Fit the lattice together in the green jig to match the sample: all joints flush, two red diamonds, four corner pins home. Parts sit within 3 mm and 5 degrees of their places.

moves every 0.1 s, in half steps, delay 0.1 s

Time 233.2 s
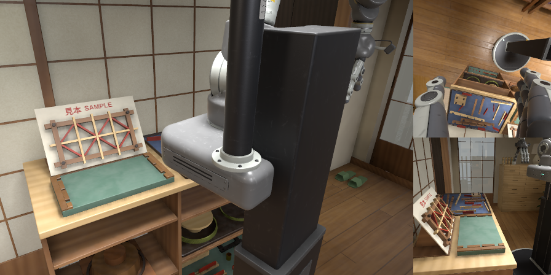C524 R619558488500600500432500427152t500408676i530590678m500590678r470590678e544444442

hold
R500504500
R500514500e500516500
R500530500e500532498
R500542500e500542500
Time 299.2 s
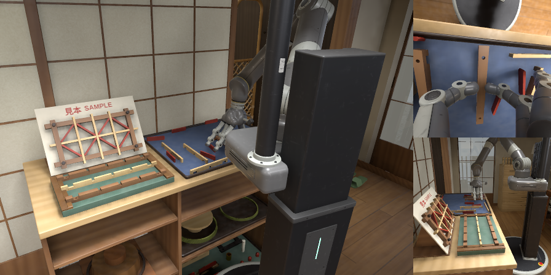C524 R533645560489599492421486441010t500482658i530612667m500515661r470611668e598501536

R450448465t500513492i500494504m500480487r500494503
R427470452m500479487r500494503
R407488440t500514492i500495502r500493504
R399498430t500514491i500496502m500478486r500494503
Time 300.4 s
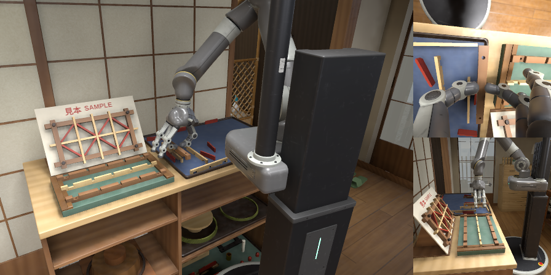C524 R474632520490599492420488442010t500482659i530595676m500515661r470595676e553493532

R397498430500502500500e413526490
R397498430e411528482
R394498429e412528478
R396500428500500502500e413532473
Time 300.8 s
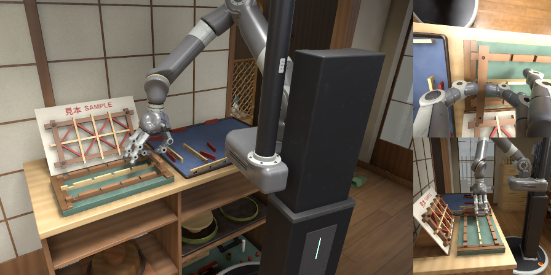C524 R450632505491599492419488443010t500482659i530595676m500515661r470595676e532499530

R396500428e414536469
R397498430e417538464
R395498431e418542458
R396500428500502502500e421546453
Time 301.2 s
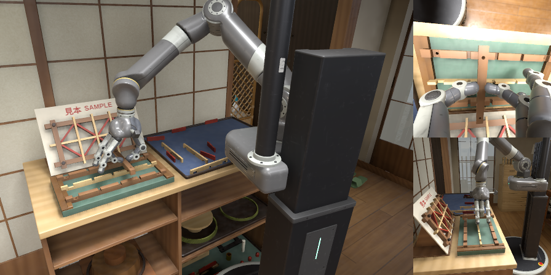C524 R430632491491599492419488443010t500482659i530595676m500515661r470595676e513507523

R396500428e423548446
R397498430e426552442
R399498432e432554438
R412506443e440552440
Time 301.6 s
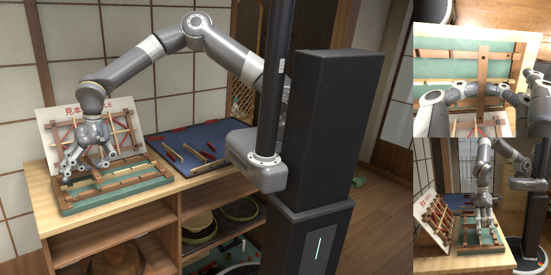C524 R404632473491599493418489443010t500482659i530595676m500515661r470595676e495519511

R432518455e451552450
R456526471e468542469
R476528487e482528484
R491520498e493514498
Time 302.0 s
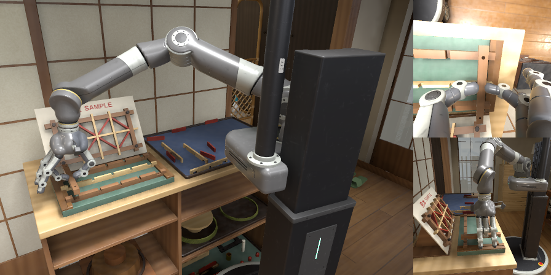C524 R390637464491599493418489443010t500482659i530595676m500515661r470595676e484530500

R498508500500500502500e499506502
hold
hold
hold
Ri500513493r500513493
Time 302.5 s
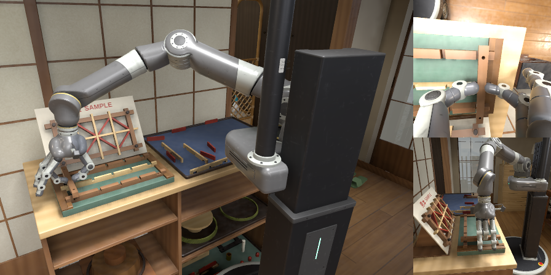C524 R390639464490599493418488443010t500482659i530595676m500515661r470595676e482532500

hold
Ri500513492r500513492
R502500500i500513492r500513492
Ri500513491r500513491
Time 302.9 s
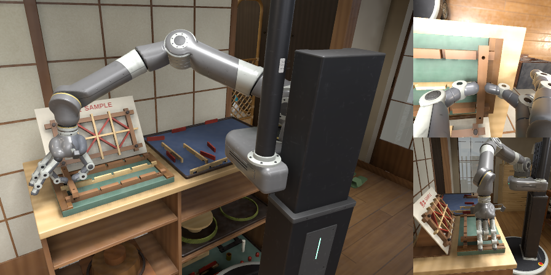C524 R390639464490599493418488443010t500482659i530609668m500515661r470608669e483532500

Ri500511492r500512491
Ri500510492r500510491
hold
hold
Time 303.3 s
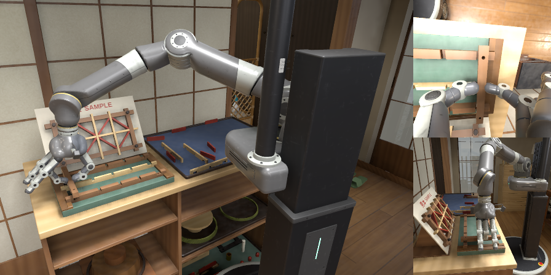C524 R390639464490599493418488443010t500482659i530622659m500515661r470622659e483532500

R500502500503500495500
R500504500508498490500
R500508500509498487500
R500508500
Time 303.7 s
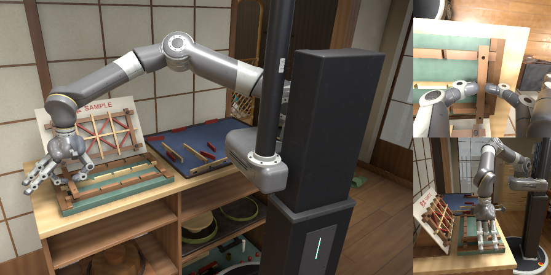C524 R390640464495600496419494442010t500482659i530626656m500515661r470626655e481534497

R500508502
R500510502
R500510502
R500510500
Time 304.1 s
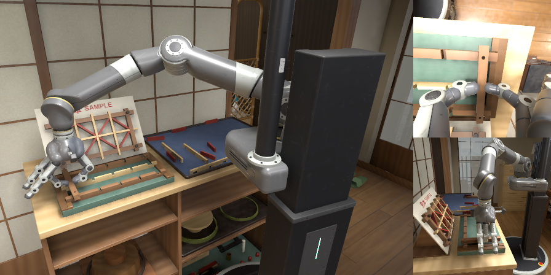C524 R390642464497600498418497442010t500482659i530626656m500515661r470626655e479536494

R500506502
R502508500
R500508500
R500510500
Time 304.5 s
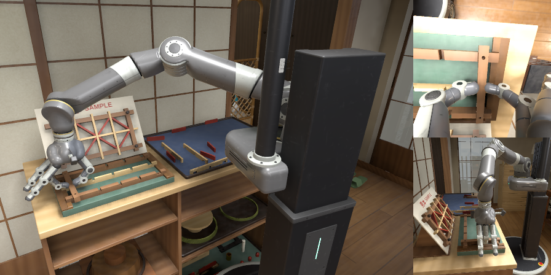C524 R390644464497600498418497442010t500482659i530626656m500515661r470626655e479537494

hold
R500504500
hold
hold
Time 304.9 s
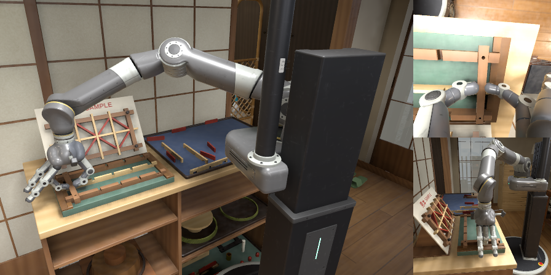C524 R390645464497600498418496442010t500482659i530626656m500515661r470626655e479538494

Rt500508496m500488494
R500500500t500499500m500499500
Rt500498500m500501500
Rt500497500m500503500
Rt500496500m500505500
Rt500495500m500506500
Rt500497499r500499501
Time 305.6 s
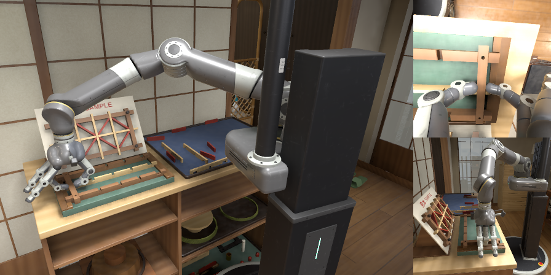C524 R390645464497600498418497442017t500478659i530626656m500518661r470626655e479538494

Ri500499501
Rm500500499
hold
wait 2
R502484500t500501500m500499500r500500501
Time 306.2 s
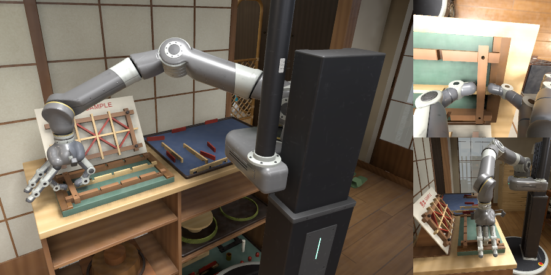C524 R390645464497600498418497442021t500476658i530625657m500521660r470625656e479538494

R502468501500502500500t500504498i500498501m500494497r500498502
R511464512500510500500t500503500i500500499m500497500r500500501
R526470523500520500500t500503499i500499500m500495498r500498502
R545482541499536502500t500508497i500495504m500488495r500493505
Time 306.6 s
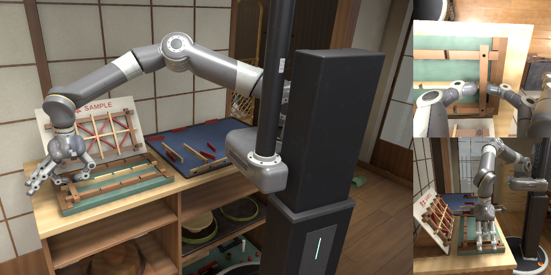C524 R392639466497600498415496447015t500479657i530623658m500517659r470624657e480534495

R563492557499552502500t500500501i500501500m500499500r500501500
R579498572498566500500t500505499i500499502m500493498r500498502e552440555
R587498578498578500500t500499502i500503498m500506504r500505496e559436550
R589500579500582502500e560434537
